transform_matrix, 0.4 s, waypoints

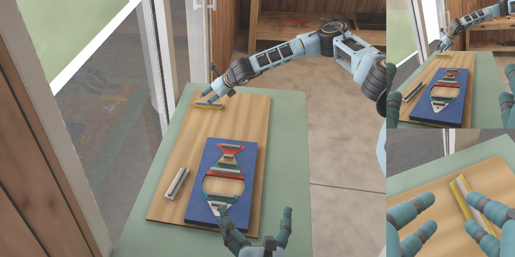R 504 -604 101, 50 -45 -74, -66 -75 0, 32, tips 19 -24 131, 19 24 131, -19 24 131, -19 -24 131. L 488 83 276, -9 -99 -7, -99 9 -8, 112, tips 19 66 131, 19 -66 131, -19 -66 131, -19 66 131. Base. Camera 612 470 866, -3 -76 -65, -100 8 -5
right matrix: 0.558 -0.663 0.499 0.504 -0.490 -0.749 -0.446 -0.604 0.670 0.004 -0.743 0.101; gripper: 0.032; thumb: 0.019 -0.024 0.131; index: 0.019 0.024 0.131; middle: -0.019 0.024 0.131; ring: -0.019 -0.024 0.131
left matrix: -0.085 -0.993 -0.085 0.488 -0.064 0.091 -0.994 0.083 0.994 -0.079 -0.071 0.276; gripper: 0.112; thumb: 0.019 0.066 0.131; index: 0.019 -0.066 0.131; middle: -0.019 -0.066 0.131; ring: -0.019 0.066 0.131
base: 0.000 0.000 0.000

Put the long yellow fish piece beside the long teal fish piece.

right matrix: 0.664 -0.299 0.685 0.506 -0.208 -0.954 -0.215 -0.654 0.718 0.001 -0.696 0.073; middle: -0.019 0.025 0.131
left matrix: -0.084 -0.993 -0.085 0.488 -0.065 0.090 -0.994 0.083 0.994 -0.078 -0.072 0.276
